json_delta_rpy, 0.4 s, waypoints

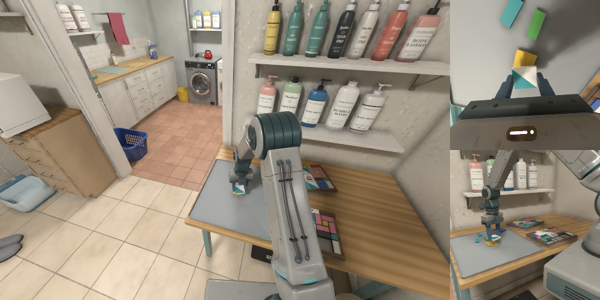R 565 107 60, 1 1 -100, 15 -99 -1, 49. Base. Camera 10 154 749, 78 4 -62, 5 -100 0

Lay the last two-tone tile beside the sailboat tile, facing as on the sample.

{"arm": {"position": {"x": -100.4, "y": -132.0, "z": 4.1}, "rotation": {"roll": -0.3, "pitch": 0.6, "yaw": -10.2}, "grip": 0.41}, "base": {"forward": -0.1, "left": 0.0, "turn_left": 0.0}}
